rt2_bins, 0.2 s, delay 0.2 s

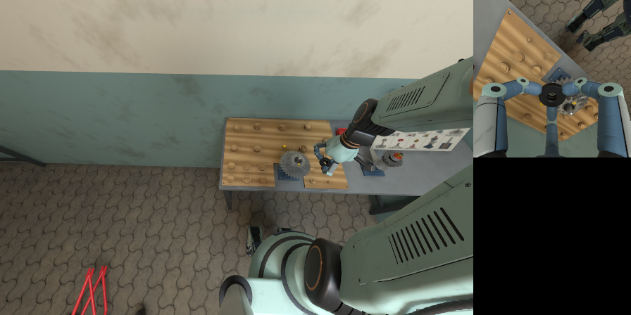R 305 -110 969, 0 0 -100, -18 98 0, 34, tips 0 -26 132, 22 12 132, -22 12 132. Base. Camera 36 212 1507, 46 2 -89, 4 -100 0

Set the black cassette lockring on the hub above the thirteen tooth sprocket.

0 137 151 123 128 128 136 220 128 128 128 128 128 128 128 128 128 128 128 128
